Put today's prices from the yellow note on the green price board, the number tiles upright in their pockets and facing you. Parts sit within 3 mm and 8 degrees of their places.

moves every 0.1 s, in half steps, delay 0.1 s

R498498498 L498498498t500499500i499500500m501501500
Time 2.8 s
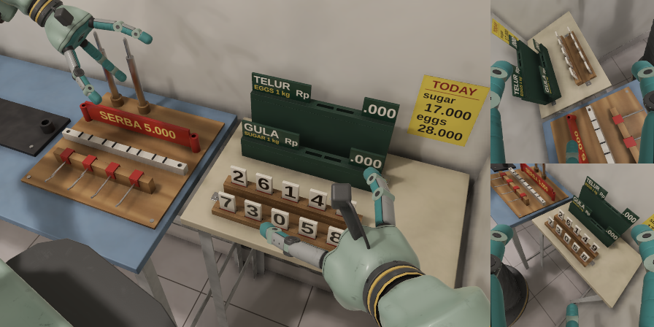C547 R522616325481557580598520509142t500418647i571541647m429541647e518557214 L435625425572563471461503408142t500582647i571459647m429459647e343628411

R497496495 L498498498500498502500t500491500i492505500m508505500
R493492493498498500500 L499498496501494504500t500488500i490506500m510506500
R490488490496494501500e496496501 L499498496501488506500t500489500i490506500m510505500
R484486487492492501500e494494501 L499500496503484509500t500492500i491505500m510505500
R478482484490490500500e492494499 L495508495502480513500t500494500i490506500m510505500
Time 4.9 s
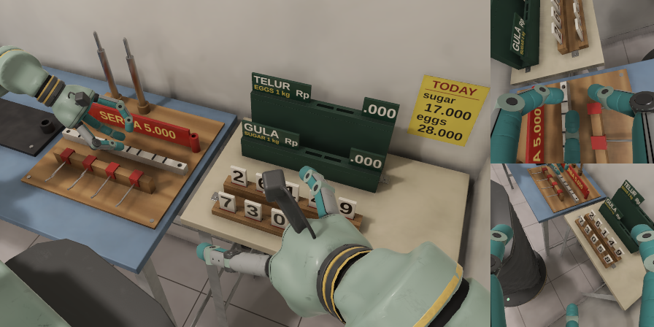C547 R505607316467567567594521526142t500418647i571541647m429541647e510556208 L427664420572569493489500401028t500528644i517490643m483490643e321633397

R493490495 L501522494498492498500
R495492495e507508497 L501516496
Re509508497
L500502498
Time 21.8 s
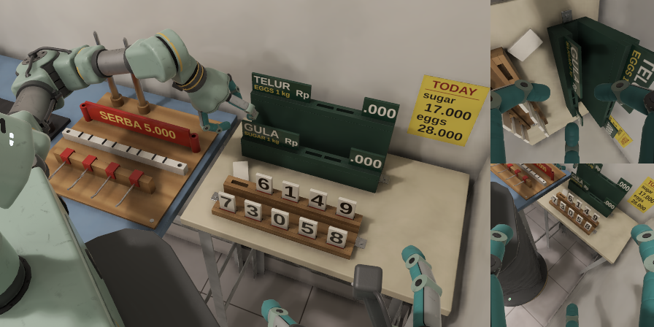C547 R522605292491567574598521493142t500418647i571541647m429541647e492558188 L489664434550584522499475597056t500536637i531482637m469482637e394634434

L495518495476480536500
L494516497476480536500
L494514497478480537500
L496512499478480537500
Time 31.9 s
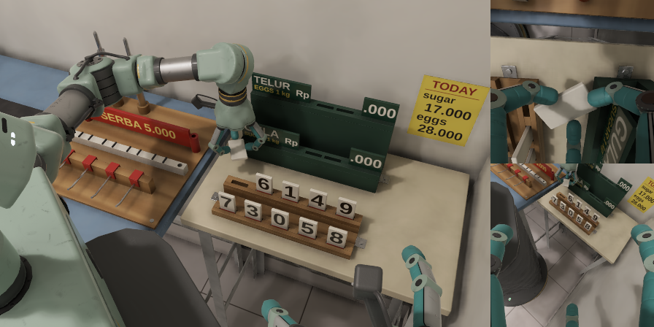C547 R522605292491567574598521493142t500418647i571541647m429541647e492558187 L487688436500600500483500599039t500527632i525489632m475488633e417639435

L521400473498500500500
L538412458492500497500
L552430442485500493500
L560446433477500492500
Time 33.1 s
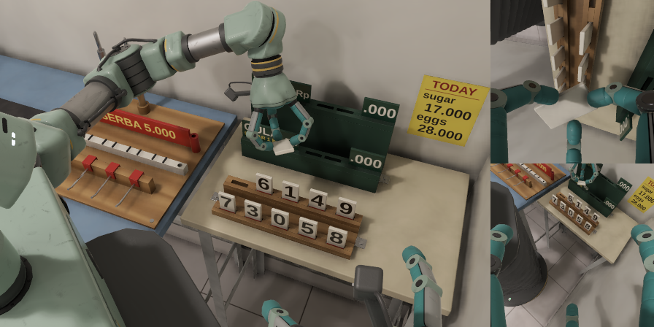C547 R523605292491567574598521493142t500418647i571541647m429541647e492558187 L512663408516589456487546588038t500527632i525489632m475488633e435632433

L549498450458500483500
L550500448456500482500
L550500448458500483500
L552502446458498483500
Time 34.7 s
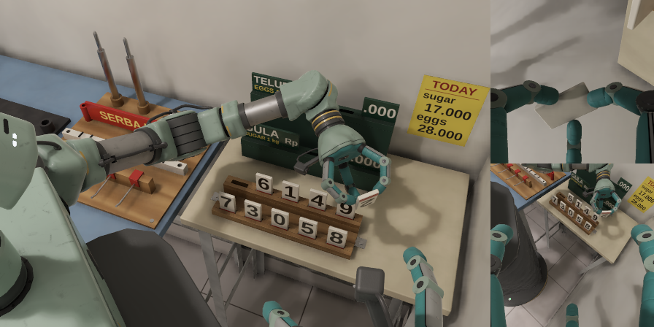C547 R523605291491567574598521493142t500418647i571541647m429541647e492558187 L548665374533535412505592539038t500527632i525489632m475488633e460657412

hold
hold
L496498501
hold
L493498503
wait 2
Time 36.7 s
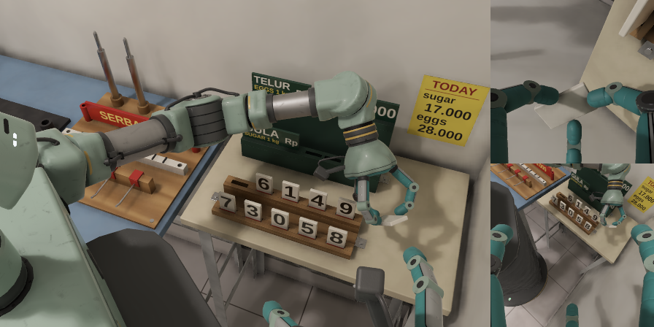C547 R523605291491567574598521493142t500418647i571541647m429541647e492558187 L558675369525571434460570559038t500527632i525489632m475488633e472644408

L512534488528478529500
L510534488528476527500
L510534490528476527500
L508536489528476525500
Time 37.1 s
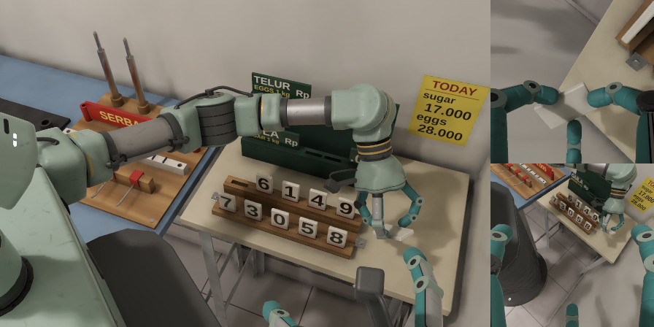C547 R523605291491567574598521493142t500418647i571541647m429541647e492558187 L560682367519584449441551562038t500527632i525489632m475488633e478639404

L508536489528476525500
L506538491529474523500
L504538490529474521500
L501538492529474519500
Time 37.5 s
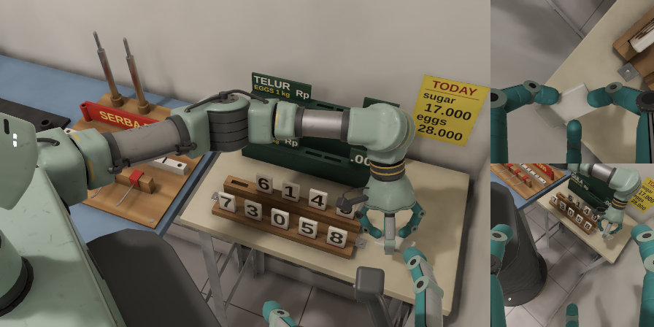C547 R523605291491567574598521493142t500418647i571541647m429541647e492558187 L562689366512593466426531559038t500527632i525489632m475488633e484636398

L501540492529474519500
L501540494532472518500
L501538494532472516500
L501536496530472513500
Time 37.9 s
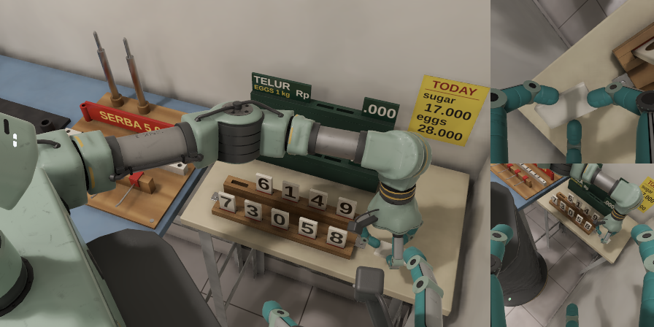C547 R523605291491567574598521493142t500418647i571541647m429541647e492558187 L562696365505599485415512550038t500527632i525489632m475488633e489634390

L499532496526472513500
L498522498519456509500
L496510499509438506500
L496500501504416501500
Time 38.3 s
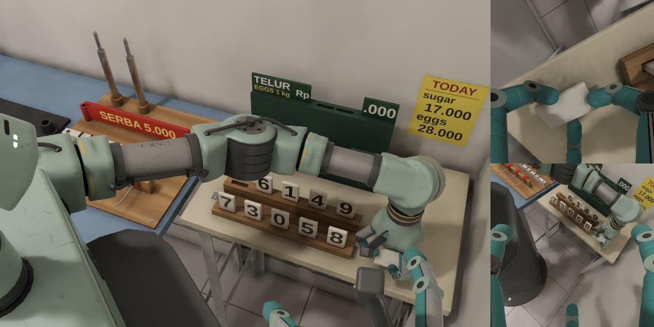C547 R523605291491566574598521493142t500418647i571541647m429541647e492558188 L563702365500600500405500532038t500527632i525489632m475488633e494634380

L496496501500400498500
L496496499500392498500
L496496499500390500500
L496496499500396500500
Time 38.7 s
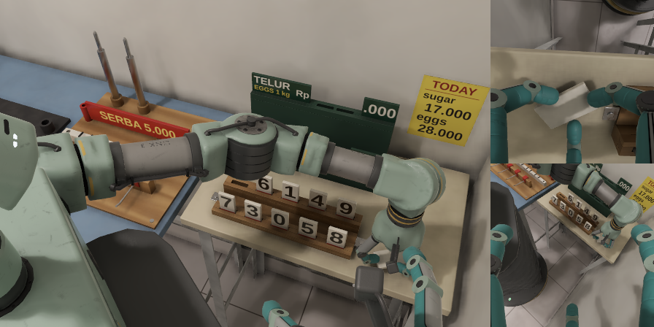C547 R523605291491567574598521493142t500418647i571541647m429541647e492558188 L563702365500600500403500475038t500527632i525489632m475488633e494633380

L496496499500404500500
L496496501500422500500
L496498501500440500500e503488494
L496504501500464498500
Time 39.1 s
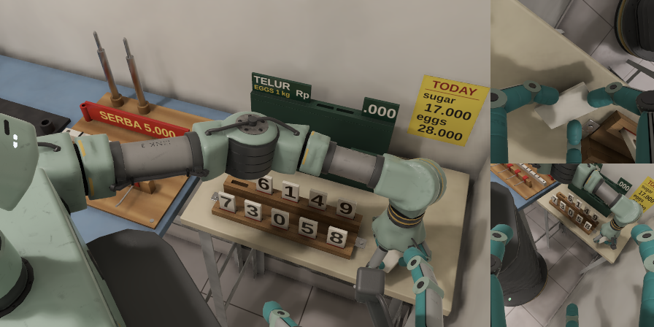C547 R523605291491566574598521493142t500418647i571541647m429541647e492558188 L563702365499600500429500429038t500527632i525489632m475488633e494632380

L496512499500482498500
L496516499
L496516501
L496512501
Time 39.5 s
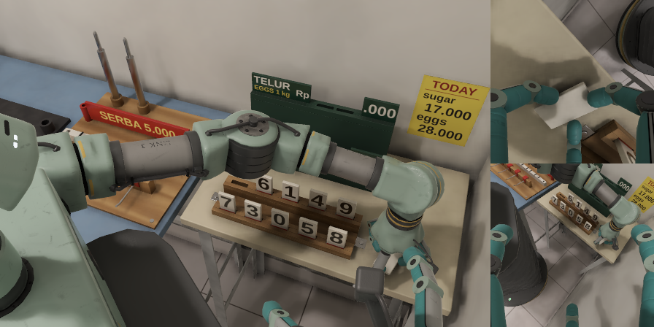C547 R523605291491566574598521493142t500418647i571541647m429541647e492558188 L563704365500600500438500421038t500527632i525489632m475488633e494632380

L496508501
hold
L496500499
hold
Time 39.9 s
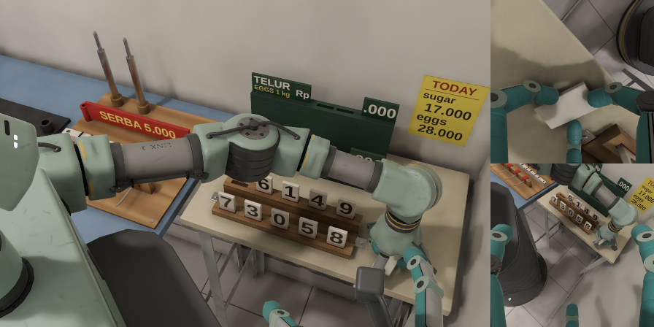C547 R523605291491566574598521493142t500418647i571541647m429541647e492558188 L563706365500600500438500421038t500527632i525489632m475488633e494633379

hold
hold
hold
L496494499
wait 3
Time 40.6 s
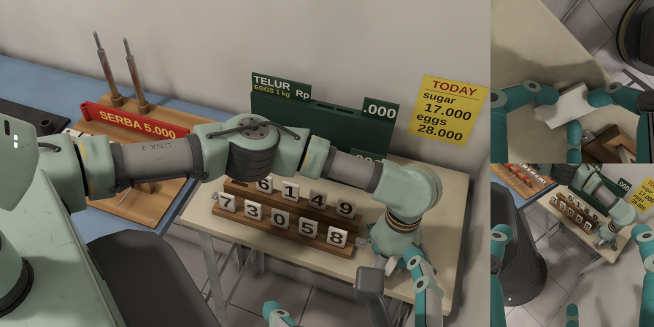C547 R523605291491567574598521493142t500418647i571541647m429541647e492558188 L563706365500600500438500422038t500527632i525489632m475488633e494633379

hold
L498500500
L498502500
L496502499
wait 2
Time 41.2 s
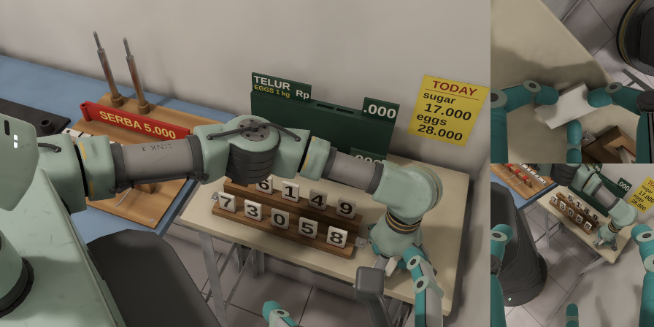C547 R523605291491567574598521493142t500418647i571541647m429541647e492558188 L563707365500600500438500421038t500527632i525489632m475488633e495634378

hold
Lt500500501i493501498m507501497
Lt500503503i498498502m502498501
Lt500508506i505494505m495494505
Lt500509506i508492506m493493506
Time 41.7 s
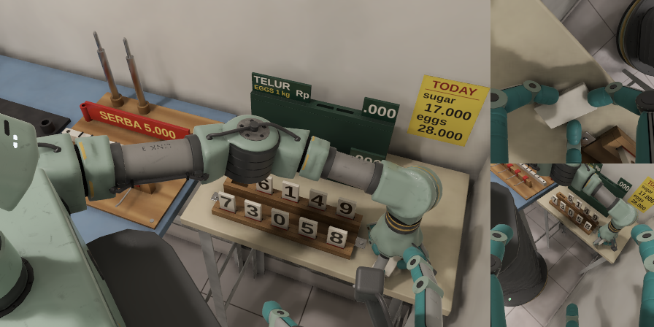C547 R523605291491566574598521493142t500418647i571541647m429541647e492558188 L563707365500600500438500422040t500528633i525488634m475487634e495634379

Lt500507504m492495505
Lm496497502
L496498499m498499501
Li501499501
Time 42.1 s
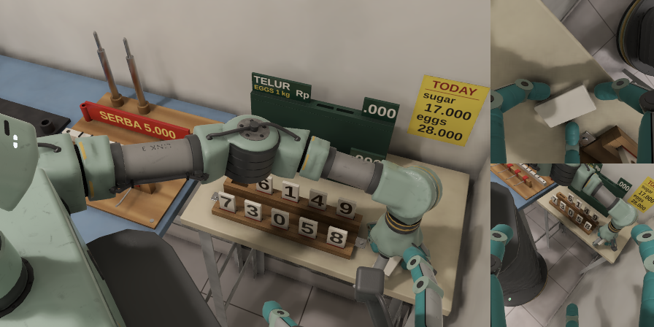C547 R523605291491566574598521493142t500418647i571541647m429541647e492558188 L563707365500600500438500422057t500536639i532482639m468482639e495633379

Lt500500499i501499501m498499501
Lt500501499
Lt500502500
Lt500501501
Li502499501
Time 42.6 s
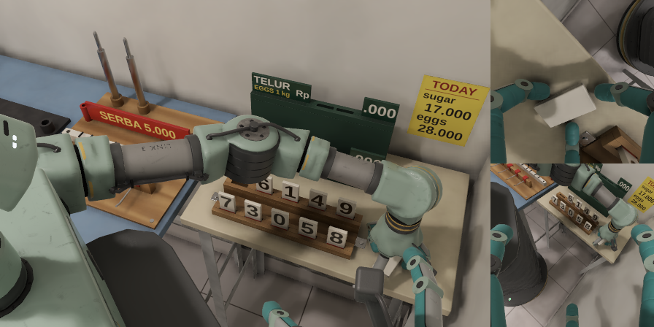C547 R523605291491566574598521493142t500418647i571541647m429541647e492558188 L563707365500600500438500422058t500537639i532481639m468481639e495633379

Lt500500501
L496496501
L496490501
L496480501i502499501
L498466500i501499500
L496450499498508500500i499500499m500500499
L496434499498522500500
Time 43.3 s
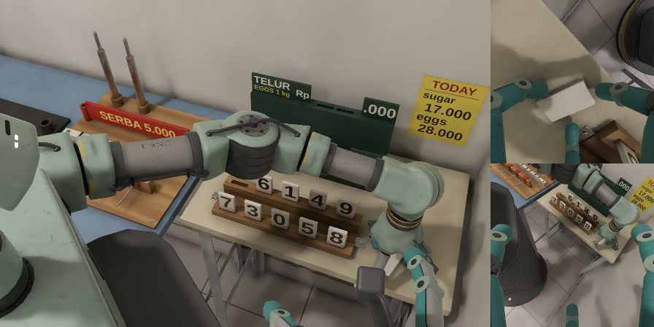C547 R523605291491566574598521493142t500418647i571541647m429541647e492558188 L563703365500600500438500422060t500537639i534481640m467481640e494632380

L496420501500536500500m501501500
L496412499500544500500
L496414499500548500500
L496422501500548500500
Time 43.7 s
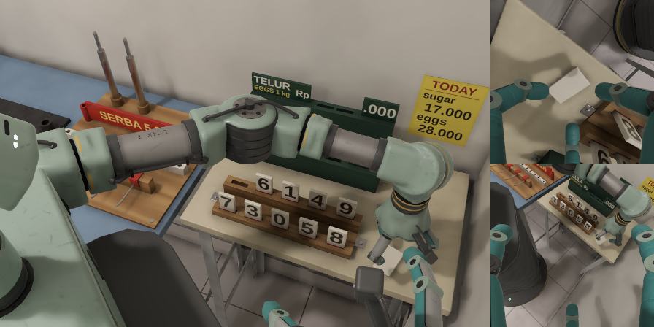C547 R523605291491567574598521493142t500418647i571541647m429541647e492558188 L563690365500600500423500436059t500537639i533481639m467481639e494626382

L496434501500546500500
L496450501500540500500
L496466499500530500500
L496482499500518500500
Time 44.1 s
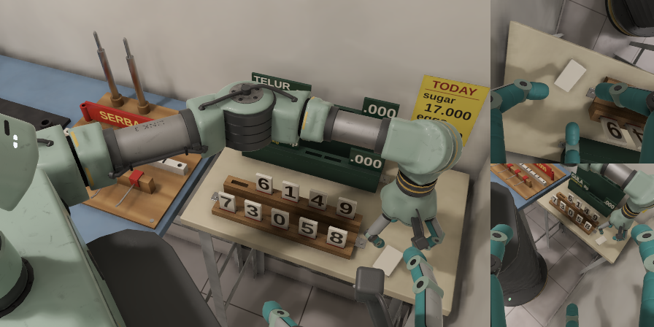C547 R523605291491566574598521493142t500418647i571541647m429541647e492558188 L563680365500600500409500458059t500537639i533481639m468481639e494620384

hold
hold
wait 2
Lt500506504i505497504m495497503
Lt500521509i517490509m483490508
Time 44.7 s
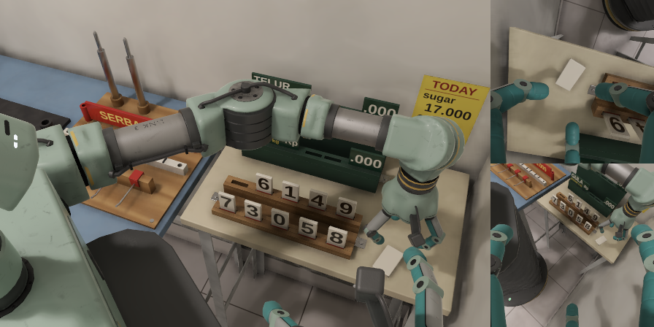C547 R523605291491566574598521493142t500418647i571541647m429541647e492558188 L563679365500600500407500463059t500538639i533481639m468481640e494619384

Lt500533508i529483508m470483508
Lt500535503i528484504m472483504
Lt500522499i523487499m477487499
Lt500511498
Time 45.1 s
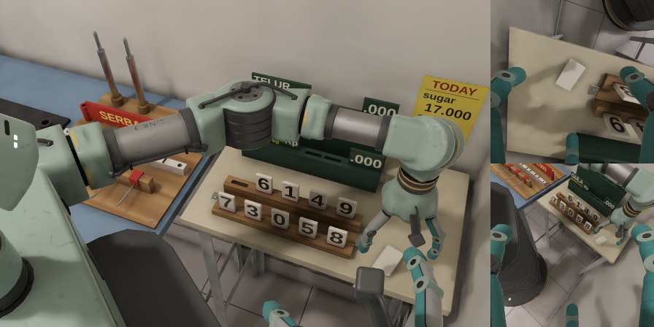C547 R523605291491566574598521493142t500418647i571541647m429541647e492558188 L563679365500600500407500463129t500574648i562464648m438464648e494619384

Lt500506499i506497499
hold
Lt500502500
Lt500495500i497502500m503502500
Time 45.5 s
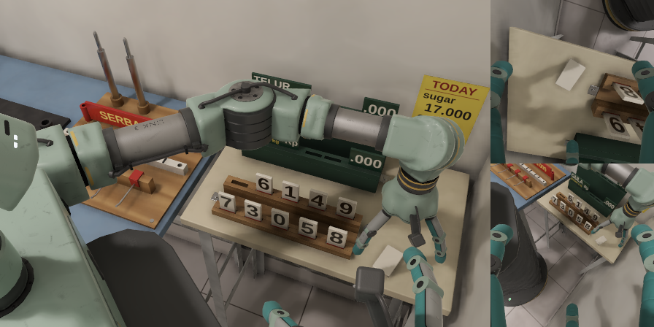C547 R523605291491566574598521493142t500418647i571541647m429541647e492558188 L563679365500600500407500463142t500583646i571459647m429460646e494619384

L496498499502506502500t500487500i490506500m511506500
L496498499505512505500t500488500i490506500m511506500
L496498497509522508500t500490500i491505500m510505500
L494498499512528510500t500494500i491505500m510506500
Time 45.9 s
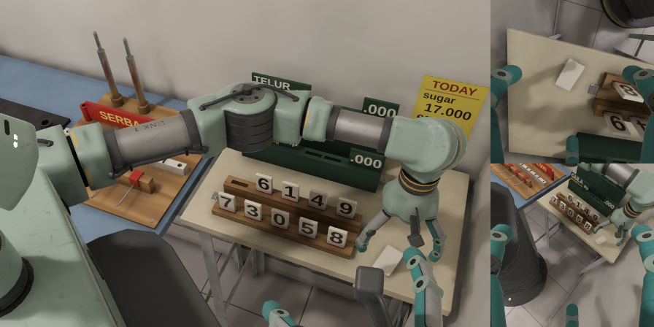C547 R523605291491567574598521493142t500418647i571541647m429541647e492558188 L563679365498600502406499467124t500570647i561465647m440465647e495619383

L492496497514534511500t500495500i490505500m510506500
L490496496516536513500t500495500i491505500m510506500
L491496494516538513500t500494500i491506500m510506500
L491496494516540513500t500493500i490506500m510506500
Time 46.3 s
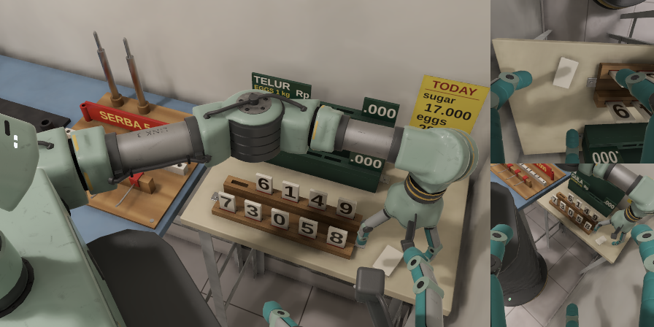C547 R523605291491566574598521493142t500418647i571541647m429541647e492558188 L562679365493599511401494485103t500563647i551470647m451472647e497619377

L489496494514542513500t500492500i490506500m510506500
L489498496514542513500t500491500i490506500m510506500
L489498496514542513500t500491500i490506500m511506500
L489498496514542513500t500491500i490506500m505502500
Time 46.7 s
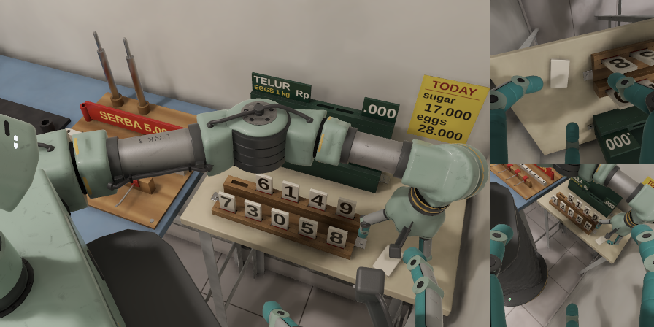C547 R523605291491566574598521493142t500418647i571541647m429541647e492558188 L561679364489597522401487509078t500553647i539477647m463479647e499619371

L489498496514542513500t500491500i495503500m505502500
L489500496514542515500t500488500i496502500m503502500
L488500498516542515500t500498499i497501499
L489500496514542515500t500495498i490506497m509506497
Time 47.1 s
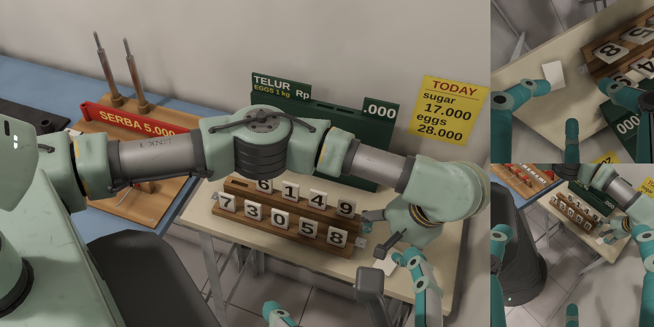C547 R523605291491567574598521493142t500418647i571541647m429541647e492558188 L560679364488594533408478532060t500541647i532482647m469482647e499620369

L489500496514540513500t500495500i499501500m501500500
L490502498514540513500t500492499i494504498m507504498
L492502499514540513500t500500501i504498501m496498501
L492502499514542515500t500499501
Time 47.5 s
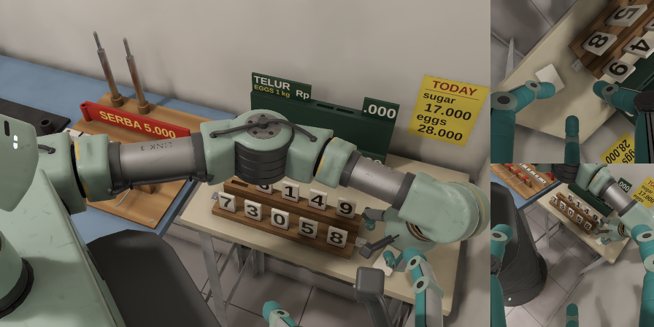C547 R523605291491566574598521493142t500418647i571541647m429541647e492558188 L559680363490590543420467550048t500535646i527485645m474485646e500621367

L492502497516542515500t500500501m495497501
L492502499516542515500
L494502499516542513500
L496502499514540513500
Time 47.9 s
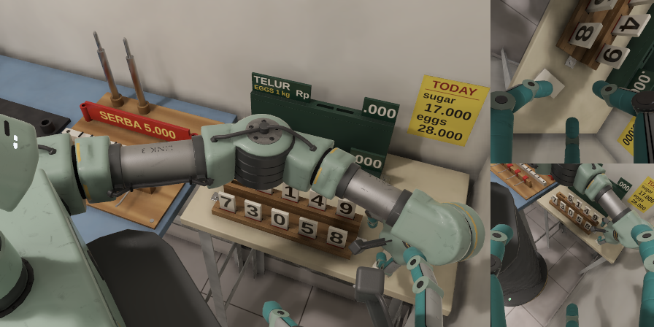C547 R523605291491567574598521493142t500418647i571541647m429541647e492558188 L558680363495585553438455565054t500536647i530483646m470483646e500623367

L496504499514540513500
L496506497516540513500
L496506497516542513500
L497504495516542513500
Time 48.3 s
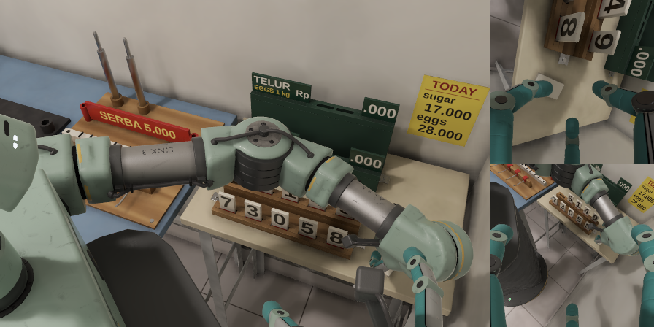C547 R523605291491567574598521493142t500418647i571541647m429541647e492558188 L558682363502579561459445573054t500536647i530483646m469482646e499625368

L498504498516542513500
L498506498516542511500
L500508498516542511500
L500508498517540509500
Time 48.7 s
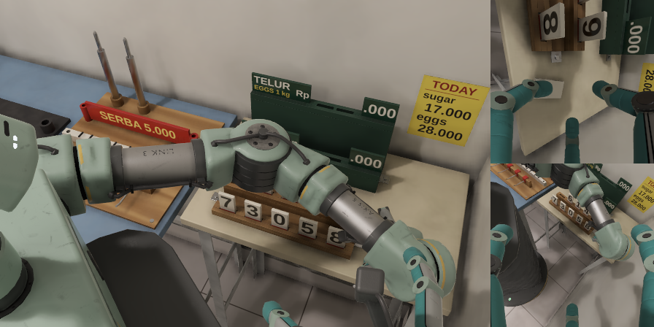C547 R523605291491566574598521493142t500418647i571541647m429541647e492558188 L559683363513574566482436575054t500536647i530483646m469482646e499627369

L500508498519540509500
L499510496519540509500
L499512496519542507500
L498512498519542507500
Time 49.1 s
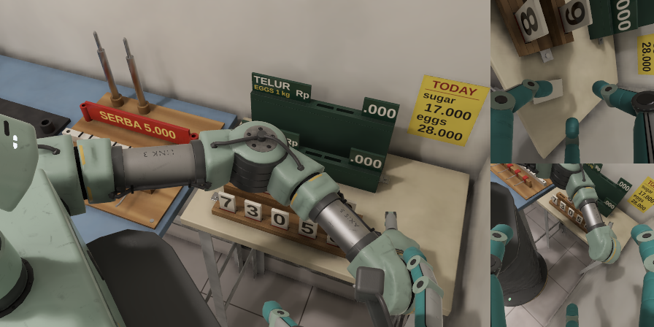C547 R523605291491567574598521493142t500418647i571541647m429541647e492558188 L560685362525567570504428569054t500536647i530483646m469482646e498631371

L500512500519540505500
L498514500519538505500
L498516502518536503500
L498516502516532503500
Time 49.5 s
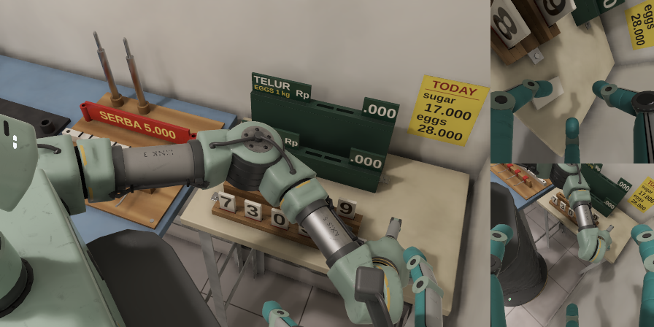C547 R523605291491566574598521493142t500418647i571541647m429541647e492558188 L561687362539561569521421557054t500536647i530483646m469482646e496634375

L497516504514528502500
L495514503512524502500
L495512505512520500500
L493512503510516500500
